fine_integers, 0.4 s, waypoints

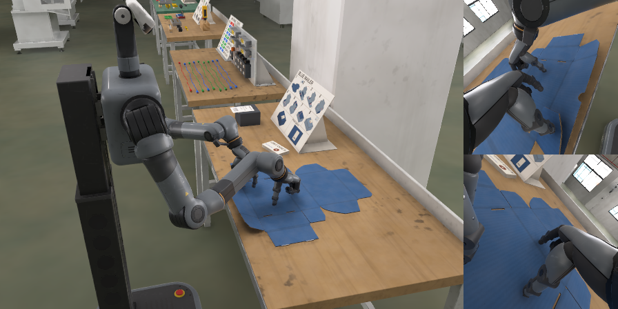R 563 -55 16, 2 2 -100, 89 46 3, 65, tips 18 -11 122, 28 97 126, 6 44 75, -13 40 67. L 425 36 55, -14 -8 -99, -81 58 7, 49, tips 16 -2 124, 28 -91 125, 6 -44 75, -13 -41 66. Base. Camera 44 -1319 907, 21 86 -46, 97 -24 -1
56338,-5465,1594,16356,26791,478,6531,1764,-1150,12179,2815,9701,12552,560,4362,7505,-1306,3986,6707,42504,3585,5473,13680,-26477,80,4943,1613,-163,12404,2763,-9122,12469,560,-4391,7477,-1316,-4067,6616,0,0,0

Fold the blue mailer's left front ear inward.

56222,-5808,381,16246,26801,473,5034,1355,-636,12250,2813,9492,12598,560,4395,7532,-1294,3988,6697,41807,3226,4265,13447,-26524,72,4972,1736,-77,12298,2747,-9127,12470,560,-4392,7486,-1306,-4067,6620,-9,0,-4
